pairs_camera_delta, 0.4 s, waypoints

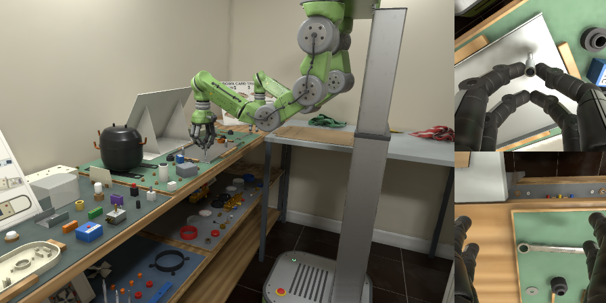R 170 -137 1712, -2 96 29, -42 26 -87, 126, tips 18 -74 147, 18 74 147, -18 74 147, -18 -74 147. L -100 -28 1298, -2 96 28, -82 15 -56, 8, tips 18 11 147, 18 -12 147, -18 -6 146, -18 7 146. Base. Camera 1248, 2 -96 -29

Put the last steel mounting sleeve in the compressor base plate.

R: position x=+0 y=+0 z=+0 | L: position x=-1 y=+29 z=+9 rotation rx=+0.0 ry=+0.0 rz=+0.1 grip=-8 thumb thumb_x=+0 thumb_y=-4 thumb_z=-2 index index_x=+0 index_y=+6 index_z=-2 middle middle_x=+0 middle_y=+3 middle_z=-1 ring ring_x=+0 ring_y=-4 ring_z=-1 | base forward=+0 left=+0 turn_left=+0.0
